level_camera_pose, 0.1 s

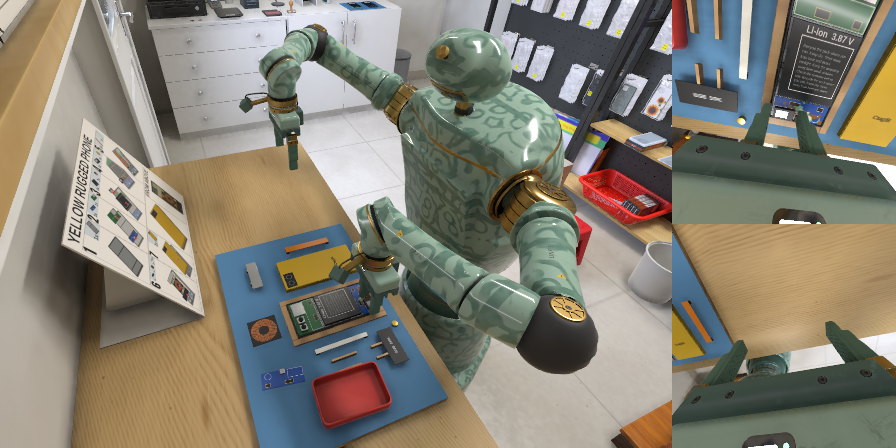R -113 518 846, 0 100 0, -38 0 92, 110. L 86 632 474, -1 100 -1, -38 0 92, 36. Base. Camera 667, 2 67 74, 100 -3 0
R472630462500600500462500592110 L522658369499600499462500592036 B500500500

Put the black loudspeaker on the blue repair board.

L521658369499600499462500592000
